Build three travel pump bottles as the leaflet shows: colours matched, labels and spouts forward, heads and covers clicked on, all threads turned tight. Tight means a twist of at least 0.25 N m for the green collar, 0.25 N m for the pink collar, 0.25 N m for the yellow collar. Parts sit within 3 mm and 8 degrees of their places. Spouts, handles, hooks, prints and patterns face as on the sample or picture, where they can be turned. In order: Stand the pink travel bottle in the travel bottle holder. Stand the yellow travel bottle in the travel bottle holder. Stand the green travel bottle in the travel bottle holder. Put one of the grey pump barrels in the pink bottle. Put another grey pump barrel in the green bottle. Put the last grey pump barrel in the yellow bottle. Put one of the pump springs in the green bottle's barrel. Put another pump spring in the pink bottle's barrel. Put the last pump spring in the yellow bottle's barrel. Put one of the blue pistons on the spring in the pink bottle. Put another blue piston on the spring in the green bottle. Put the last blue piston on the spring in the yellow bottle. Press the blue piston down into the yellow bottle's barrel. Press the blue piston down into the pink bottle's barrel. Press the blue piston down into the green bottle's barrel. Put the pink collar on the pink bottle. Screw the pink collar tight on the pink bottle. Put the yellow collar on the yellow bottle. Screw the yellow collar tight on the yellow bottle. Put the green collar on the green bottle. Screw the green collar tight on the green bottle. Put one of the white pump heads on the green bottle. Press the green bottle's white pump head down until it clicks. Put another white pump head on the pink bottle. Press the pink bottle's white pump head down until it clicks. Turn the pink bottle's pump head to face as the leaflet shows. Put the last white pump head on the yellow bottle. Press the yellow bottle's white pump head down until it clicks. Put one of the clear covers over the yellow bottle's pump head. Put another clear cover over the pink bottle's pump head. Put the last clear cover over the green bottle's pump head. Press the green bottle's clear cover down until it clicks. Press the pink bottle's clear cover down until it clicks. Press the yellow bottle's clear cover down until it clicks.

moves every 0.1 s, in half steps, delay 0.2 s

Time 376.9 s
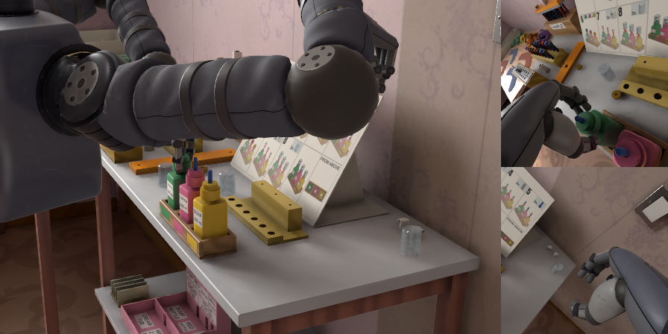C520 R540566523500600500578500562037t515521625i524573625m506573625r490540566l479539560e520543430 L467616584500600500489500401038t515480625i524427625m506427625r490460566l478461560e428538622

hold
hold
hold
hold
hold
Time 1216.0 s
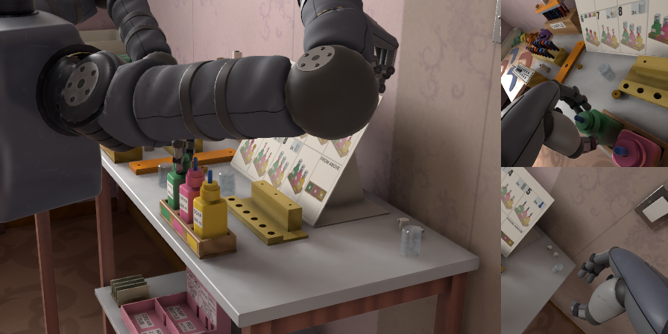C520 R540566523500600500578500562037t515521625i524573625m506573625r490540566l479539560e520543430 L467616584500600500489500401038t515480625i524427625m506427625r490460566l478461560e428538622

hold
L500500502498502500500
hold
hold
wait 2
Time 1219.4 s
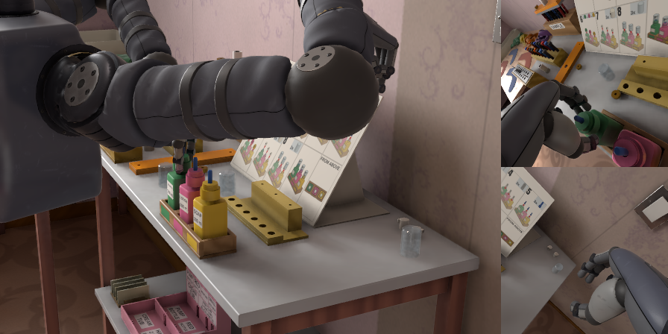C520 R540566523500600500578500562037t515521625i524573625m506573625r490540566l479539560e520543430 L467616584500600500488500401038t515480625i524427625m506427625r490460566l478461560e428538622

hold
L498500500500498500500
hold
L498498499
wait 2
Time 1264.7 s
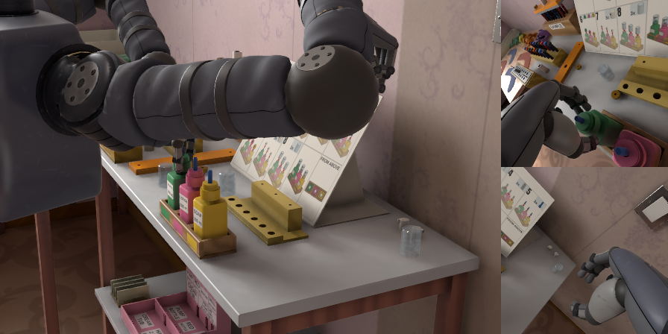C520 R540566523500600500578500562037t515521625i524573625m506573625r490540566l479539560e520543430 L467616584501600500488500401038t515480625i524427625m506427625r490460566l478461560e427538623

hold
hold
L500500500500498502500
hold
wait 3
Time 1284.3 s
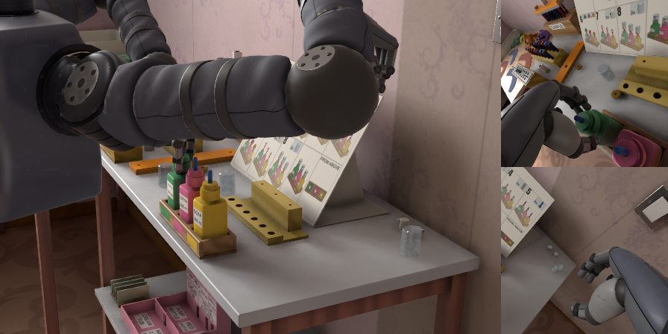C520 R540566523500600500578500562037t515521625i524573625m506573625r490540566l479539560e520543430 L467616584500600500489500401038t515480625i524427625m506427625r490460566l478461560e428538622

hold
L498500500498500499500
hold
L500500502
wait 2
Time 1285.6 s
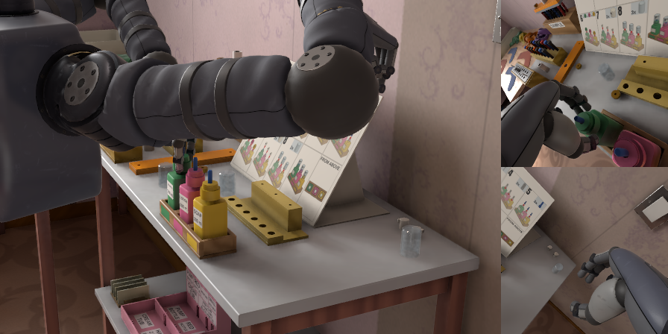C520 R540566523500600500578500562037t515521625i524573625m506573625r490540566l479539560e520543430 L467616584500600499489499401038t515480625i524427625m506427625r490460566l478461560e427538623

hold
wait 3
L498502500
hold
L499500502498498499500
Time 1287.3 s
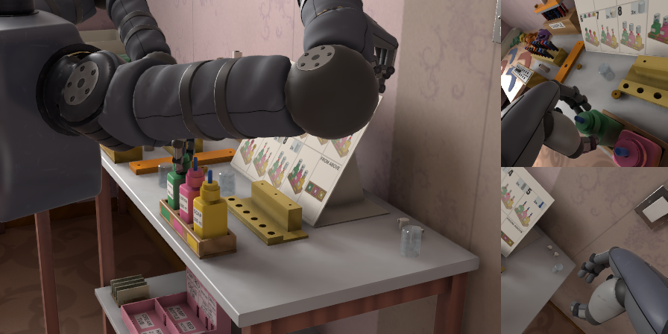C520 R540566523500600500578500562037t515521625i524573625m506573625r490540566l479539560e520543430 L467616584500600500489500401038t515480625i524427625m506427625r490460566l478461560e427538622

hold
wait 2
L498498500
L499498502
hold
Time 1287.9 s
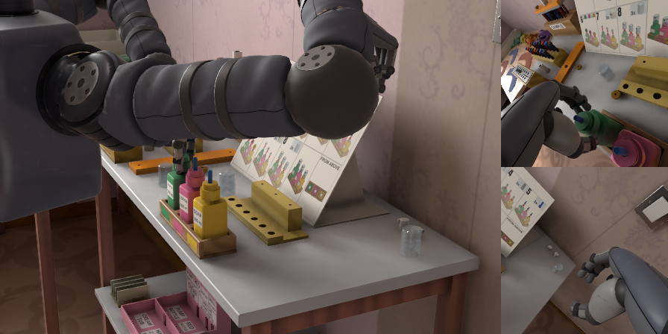C520 R540566523500600500578500562037t515521625i524573625m506573625r490540566l479539560e520543430 L467616584500600501489501401038t515480625i524427625m506427625r490460566l478461560e428538622

hold
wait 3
L500500498499500502500
hold
hold
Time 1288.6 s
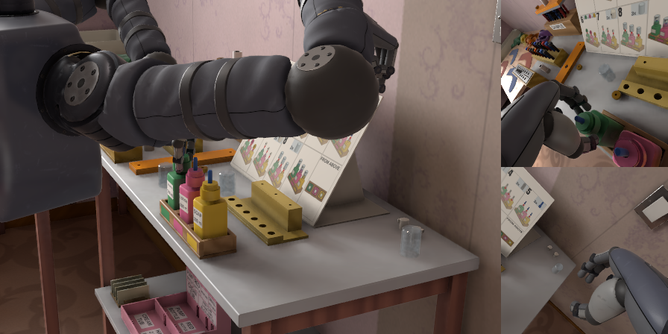C520 R540566523500600500578500562037t515521625i524573625m506573625r490540566l479539560e520543430 L467616584500600501489501401038t515480625i524427625m506427625r490460566l478461560e428538622

hold
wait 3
L500502500500502498500
hold
hold
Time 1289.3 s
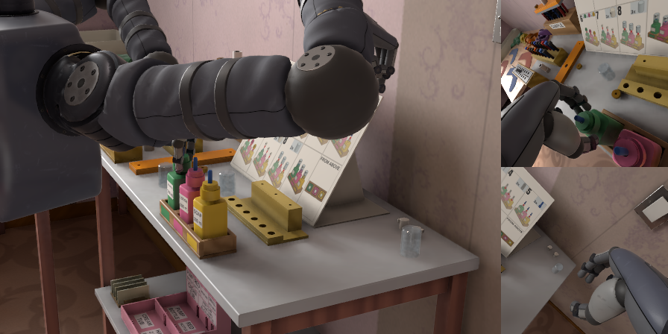C520 R540566523500600500578500562037t515521625i524573625m506573625r490540566l479539560e520543430 L467616584499600500488500401038t515480625i524427625m506427625r490460566l478461560e428538622

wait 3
L499498502500498500500
hold
L500498500500498500500
hold
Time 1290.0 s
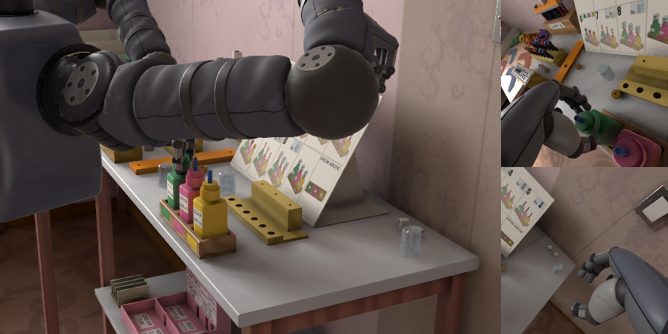C520 R540566523500600500578500562037t515521625i524573625m506573625r490540566l479539560e520543430 L467616584500600500488500401038t515480625i524427625m506427625r490460566l478461560e427538622

L500500500
hold
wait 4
L500500500502502500500
hold
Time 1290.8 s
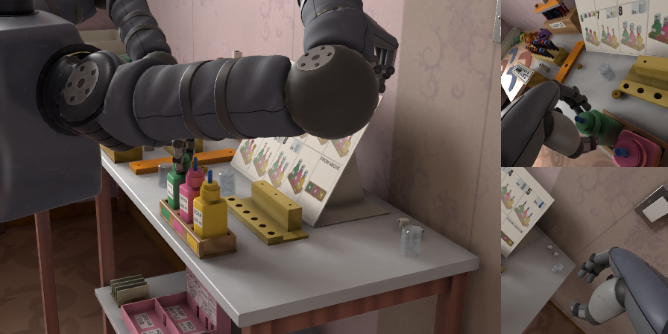C520 R540566523500600500578500562037t515521625i524573625m506573625r490540566l479539560e520543430 L467616584500600500489500401038t515480625i524427625m506427625r490460566l478461560e427538622

hold
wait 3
L500500498498500500500
hold
hold
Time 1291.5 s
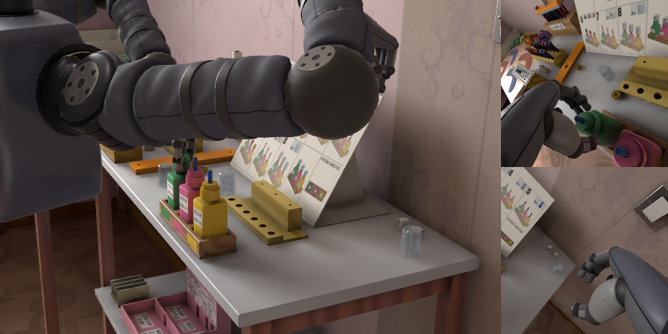C520 R540566523500600500578500562037t515521625i524573625m506573625r490540566l479539560e520543430 L467616584500600500488500401038t515480625i524427625m506427625r490460566l478461560e428538622

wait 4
L500500502500498500500
hold
hold
hold
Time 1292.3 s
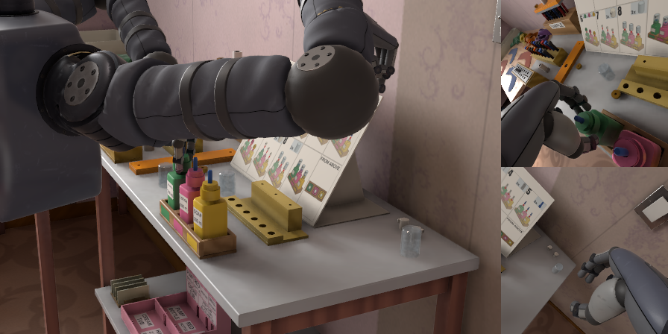C520 R540566523500600500578500562037t515521625i524573625m506573625r490540566l479539560e520543430 L467616584500600500489500401038t515480625i524427625m506427625r490460566l478461560e428538622

hold
hold
hold
L498500499502502500500
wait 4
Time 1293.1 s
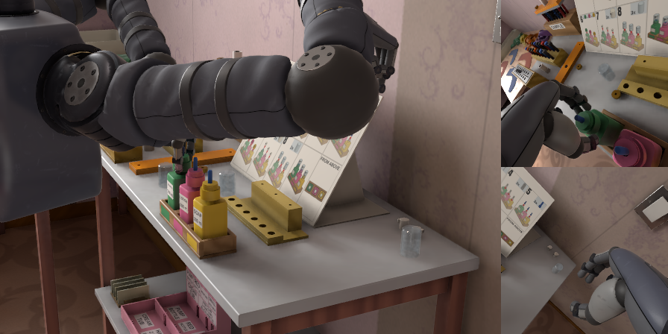C520 R540566523500600500578500562037t515521625i524573625m506573625r490540566l479539560e520543430 L467616584500600501488501401038t515480625i524427625m506427625r490460566l478461560e428538622

hold
L500498500
L502498501498498500500
hold
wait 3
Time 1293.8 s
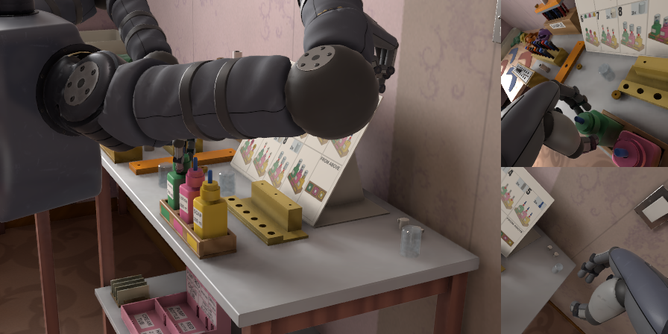C520 R540566523500600500578500562037t515521625i524573625m506573625r490540566l479539560e520543430 L467616584500600500489500401038t515480625i524427625m506427625r490460566l478461560e428538622

hold
L498500499500502498500
L498502499
hold
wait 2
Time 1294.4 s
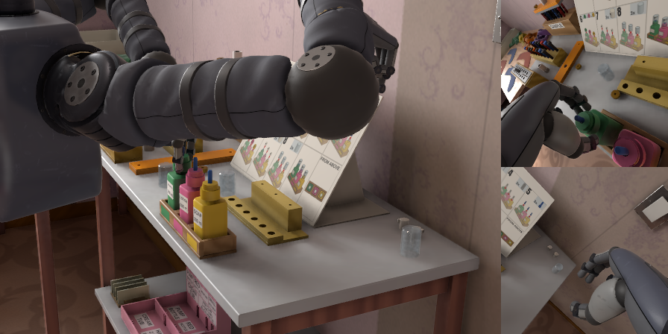C520 R540566523500600500578500562037t515521625i524573625m506573625r490540566l479539560e520543430 L467616584501600499488500401038t515480625i524427625m506427625r490460566l478461560e427538623

hold
hold
L500498500502500501500
hold
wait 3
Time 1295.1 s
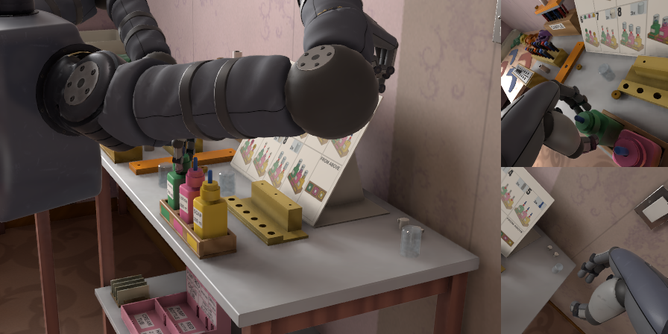C520 R540566523500600500578500562037t515521625i524573625m506573625r490540566l479539560e520543430 L467616584500600501488501401038t515480625i524427625m506427625r490460566l478461560e428538622

hold
hold
hold
L500500502
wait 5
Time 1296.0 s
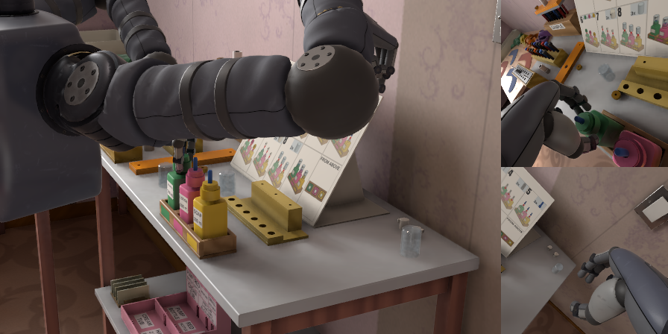C520 R540566523500600500578500562037t515521625i524573625m506573625r490540566l479539560e520543430 L467616584500600501488501401038t515480625i524427625m506427625r490460566l478461560e428538622

L498500499498498500500
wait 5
L500500500
L500500500500502500500
hold
L500500500
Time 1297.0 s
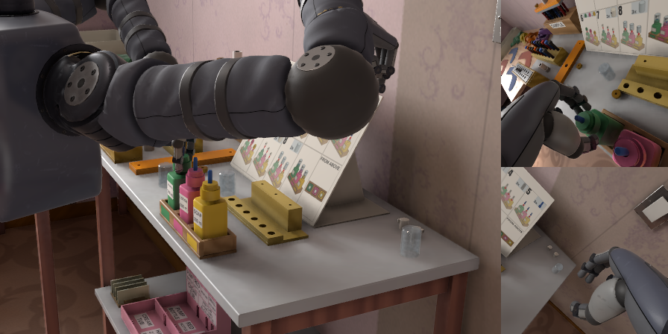C520 R540566523500600500578500562037t515521625i524573625m506573625r490540566l479539560e520543430 L467616584500600500489500401038t515480625i524427625m506427625r490460566l478461560e428538622

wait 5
L500500502501500498500
hold
L500500500
hold
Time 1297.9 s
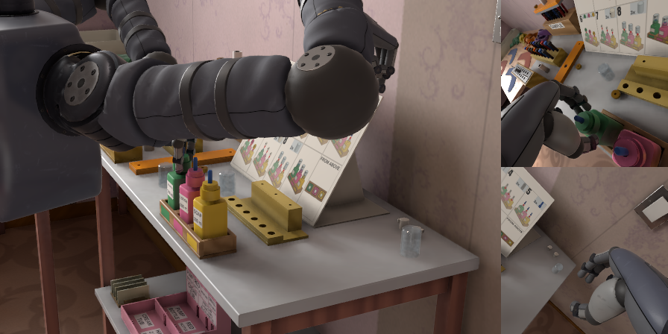C520 R540566523500600500578500562037t515521625i524573625m506573625r490540566l479539560e520543430 L467616584500600500488500401038t515480625i524427625m506427625r490460566l478461560e427538622

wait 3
L498500500500498502500
L498500500499498502500e501494496
hold
hold
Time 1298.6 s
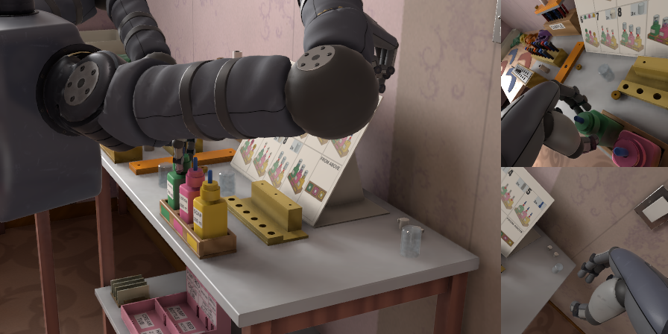C520 R540566523500600500578500562037t515521625i524573625m506573625r490540566l479539560e520543430 L467616584500600500489500401038t515480625i524427625m506427625r490460566l478461560e428538622

hold
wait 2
L500498498500502500500
hold
hold
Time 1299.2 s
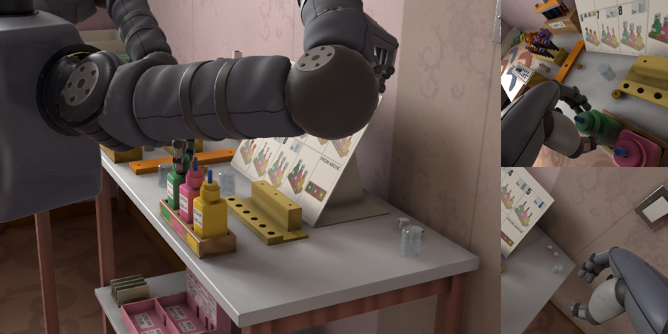C520 R540566523500600500578500562037t515521625i524573625m506573625r490540566l479539560e520543430 L467616584500600500489500401038t515480625i524427625m506427625r490460566l478461560e428537622

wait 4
L500500500502500500500
hold
hold
hold
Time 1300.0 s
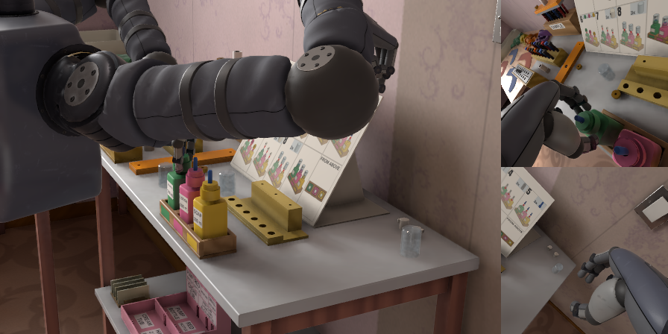C520 R540566523500600500578500562037t515521625i524573625m506573625r490540566l479539560e520543430 L467616584500600500488500401038t515480625i524427625m506427625r490460566l478461560e428537622

hold
L500502502
L500502502500500498500
hold
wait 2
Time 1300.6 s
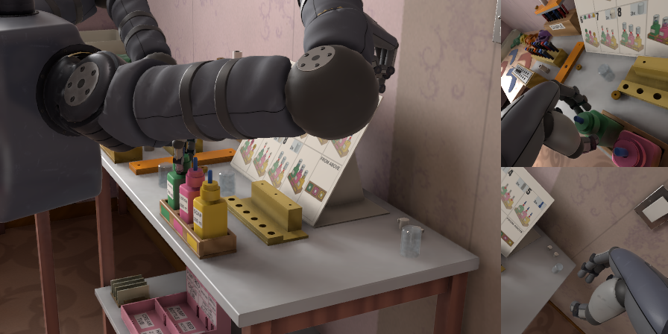C520 R540566523500600500578500562037t515521625i524573625m506573625r490540566l479539560e520543430 L467616584501600500488501401038t515480625i524427625m506427625r490460566l478461560e428537622

hold
L500498498
L498498499499498502500
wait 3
L500500500
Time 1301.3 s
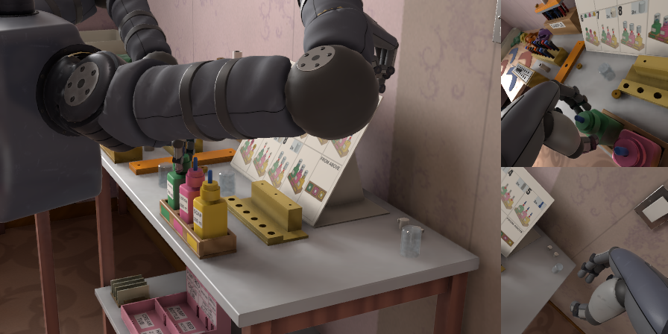C520 R540566523500600500578500562037t515521625i524573625m506573625r490540566l479539560e520543430 L467616584500600500489500401038t515480625i524427625m506427625r490460566l478461560e428537622

hold
L500500500500502500500
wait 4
L500500502
L500500502501500498500
hold
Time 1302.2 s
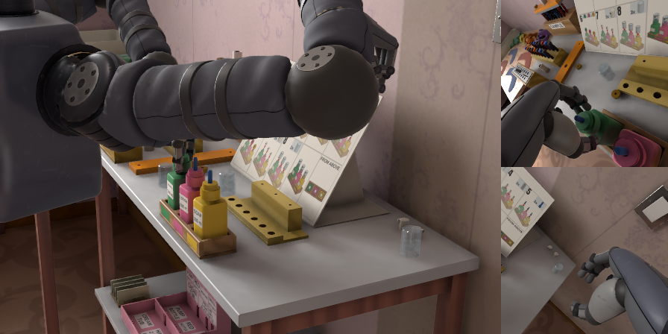C520 R540566523500600500578500562037t515521625i524573625m506573625r490540566l479539560e520543430 L467616584500600500488500401038t515480625i524427625m506427625r490460566l478461560e428537622

hold
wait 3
L500500498499500502500
hold
hold
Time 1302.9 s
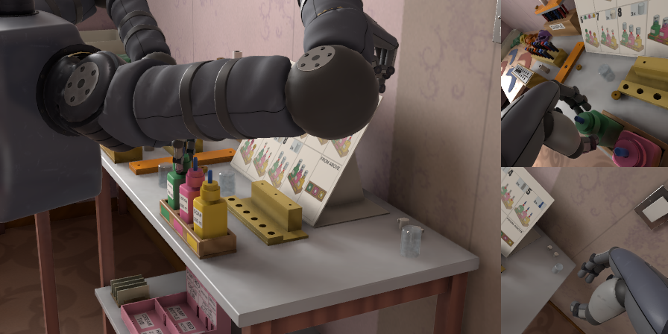C520 R540566523500600500578500562037t515521625i524573625m506573625r490540566l479539560e520543430 L467616584501600500488500401038t515480625i524427625m506427625r490460566l478461560e428537622

hold
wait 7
L498500500501500498500
hold
hold
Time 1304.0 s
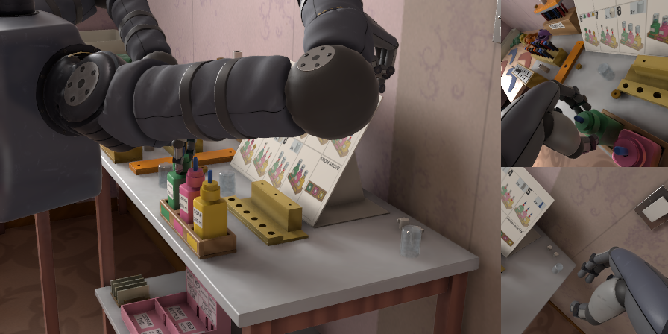C520 R540566523500600500578500562037t515521625i524573625m506573625r490540566l479539560e520543430 L467616584500600500488500401038t515480625i524427625m506427625r490460566l478461560e428537622

L500498502500498500500
hold
L500500500
hold
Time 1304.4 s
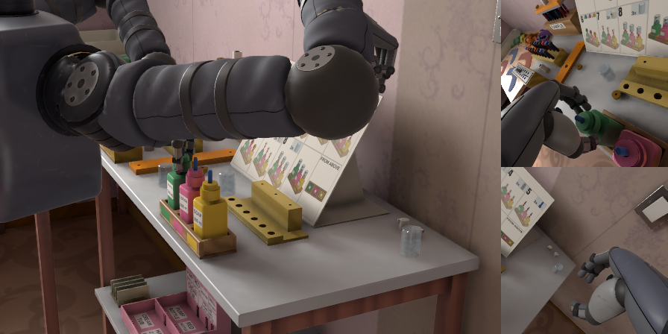C520 R540566523500600500578500562037t515521625i524573625m506573625r490540566l479539560e520543430 L467616584501600500489500401038t515480625i524427625m506427625r490460566l478461560e428537622

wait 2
L500500500
L500500500498502500500
hold
L500500500
hold
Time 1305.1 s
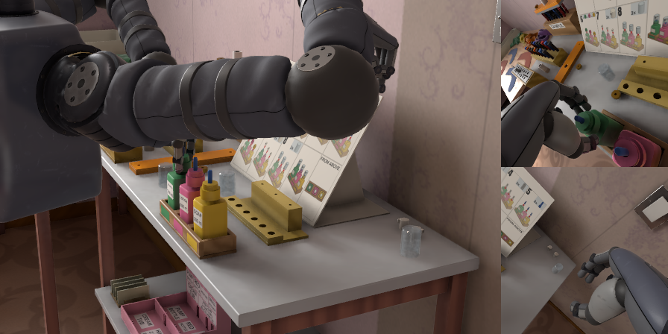C520 R540566523500600500578500562037t515521625i524573625m506573625r490540566l479539560e520543430 L467616584500600500488500401038t515480625i524427625m506427625r490460566l478461560e427537622

hold
hold
hold
L500500500
L500500500502500501500
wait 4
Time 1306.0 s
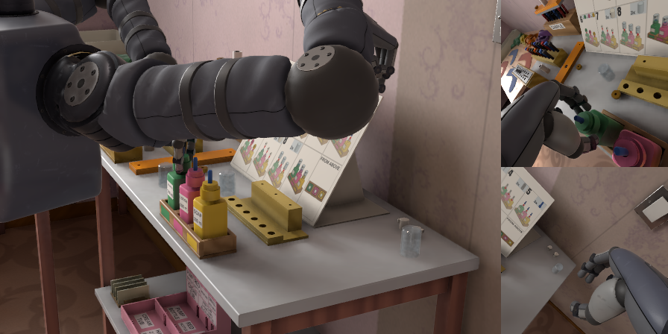C520 R540566523500600500578500562037t515521625i524573625m506573625r490540566l479539560e520543430 L467616584500600501488501401038t515480625i524427625m506427625r490460566l478461560e428537622

hold
L500498500498498499500
hold
hold
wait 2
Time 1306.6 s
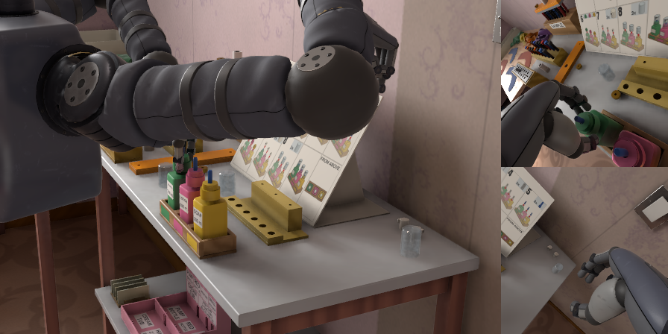C520 R540566523500600500578500562037t515521625i524573625m506573625r490540566l479539560e520543430 L467616584500600500489500401038t515480625i524427625m506427625r490460566l478461560e427537622

hold
hold
L498502499502502501500
hold
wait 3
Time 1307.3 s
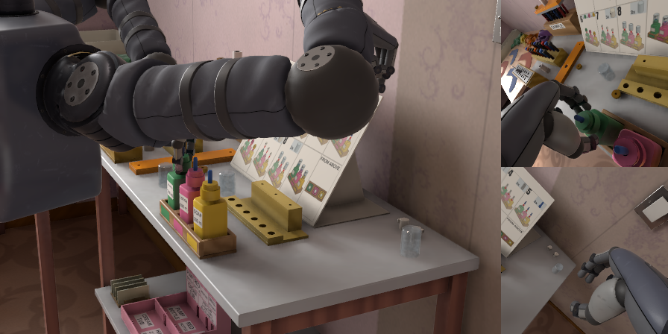C520 R540566523500600500578500562037t515521625i524573625m506573625r490540566l479539560e520543430 L467616584500600501488501401038t515480625i524427625m506427625r490460566l478461560e428537622

hold
hold
L500498502498500499500
hold
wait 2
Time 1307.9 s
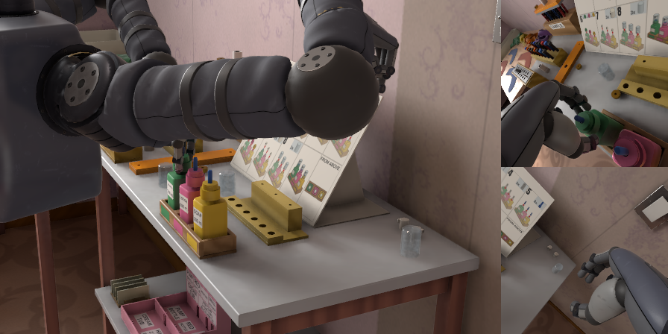C520 R540566523500600500578500562037t515521625i524573625m506573625r490540566l479539560e520543430 L467616584500600500488500401038t515480625i524427625m506427625r490460566l478461560e427537622

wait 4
L500500500502498500500
hold
hold
hold
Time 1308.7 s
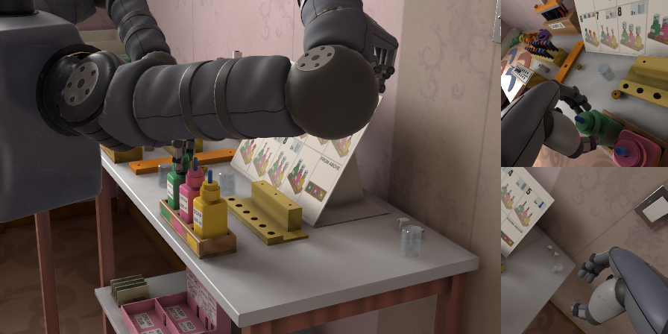C520 R540566523500600500578500562037t515521625i524573625m506573625r490540566l479539560e520543430 L467616584500600500489500401038t515480625i524427625m506427625r490460566l478461560e428537622

L500500500
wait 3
L500500500499502502500
L498502500
hold
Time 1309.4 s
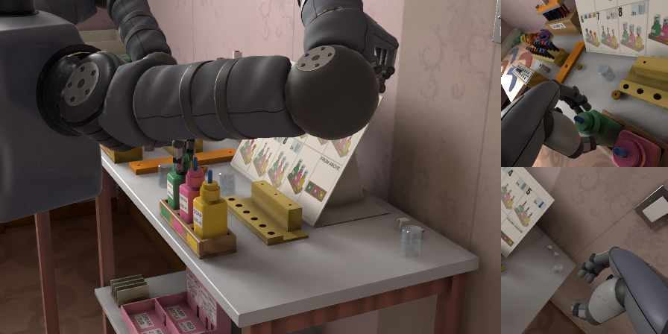C520 R540566523500600500578500562037t515521625i524573625m506573625r490540566l479539560e520543430 L467616584500600500489500401038t515480625i524427625m506427625r490460566l478461560e428538622

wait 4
L500498500
L500498500500500498500
L500498500
hold
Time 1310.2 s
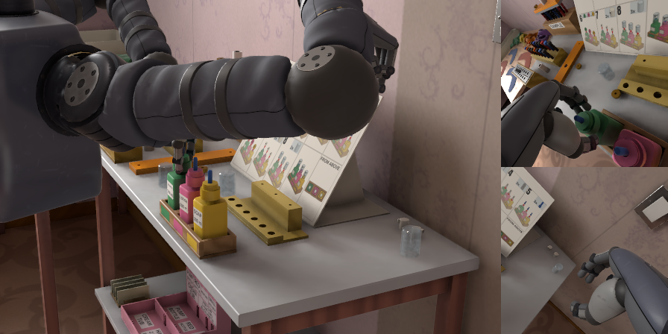C520 R540566523500600500578500562037t515521625i524573625m506573625r490540566l479539560e520543430 L467616584499600500488500401038t515480625i524427625m506427625r490460566l478461560e428538622

hold
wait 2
L500500500502498500500
hold
hold
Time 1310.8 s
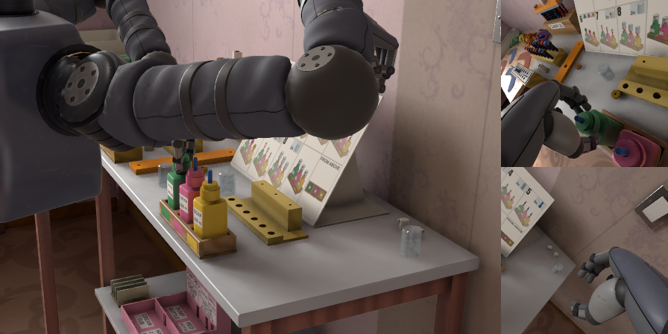C520 R540566523500600500578500562037t515521625i524573625m506573625r490540566l479539560e520543430 L467616584500600500488500401038t515480625i524427625m506427625r490460566l478461560e427538622

hold
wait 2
L500500500498502500500
hold
hold
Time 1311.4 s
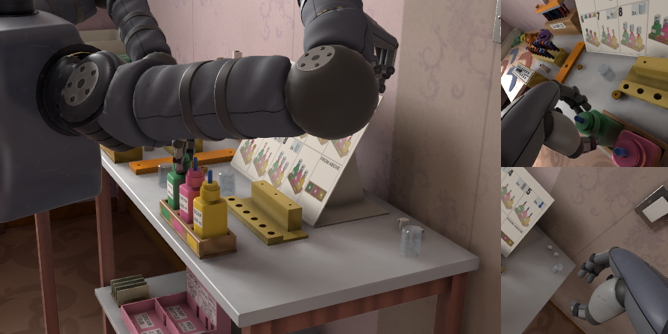C520 R540566523500600500578500562037t515521625i524573625m506573625r490540566l479539560e520543430 L467616584500600500489500401038t515480625i524427625m506427625r490460566l478461560e428538622

hold
hold
L498500500502500501500
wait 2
L500500500
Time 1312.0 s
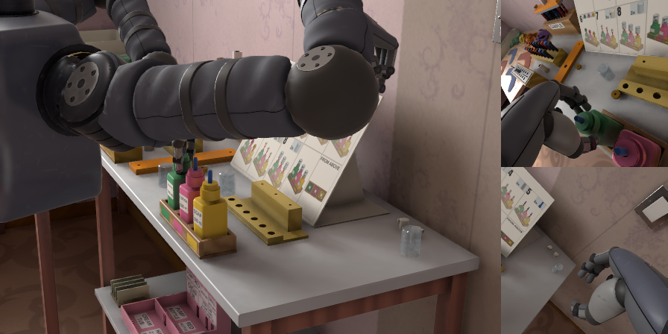C520 R540566523500600500578500562037t515521625i524573625m506573625r490540566l479539560e520543430 L467616584500600500488500401038t515480625i524427625m506427625r490460566l478461560e428538622

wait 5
L500500500498498499500
hold
hold
hold
